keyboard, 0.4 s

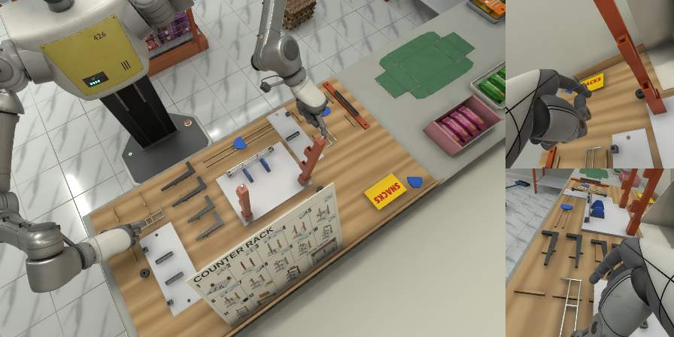R -393 813 144, -14 92 37, 95 1 32, 46, tips 12 8 134, 16 93 136, 7 47 80, -11 43 71. L 157 733 458, 8 99 -7, -80 11 59, 0, tips 27 -85 102, 31 -118 131, 6 -44 70, -11 -41 63. Base. Camera 1701, -2 92 38, 100 2 0

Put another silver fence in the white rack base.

R> a3 f32 w10 i5 q9 j2 L> s1
